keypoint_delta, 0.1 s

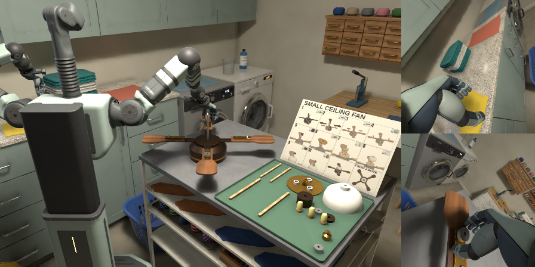R 33 596 1466, 0 100 -1, 64 1 77, 44, tips 13 11 104, 18 67 105, 4 68 105, -11 68 102. L -798 429 1440, 0 100 0, 15 0 -99, 48, tips 13 -9 104, 17 -70 106, 4 -70 105, -10 -71 103. Base. Camera 712, -1 42 91, 100 1 0

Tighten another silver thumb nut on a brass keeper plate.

R500500500527501484475500519t500500500i500500500m500499500r500500500 L500500500501500495500500504t500500500i501500499m500499501r500500500 B500500500
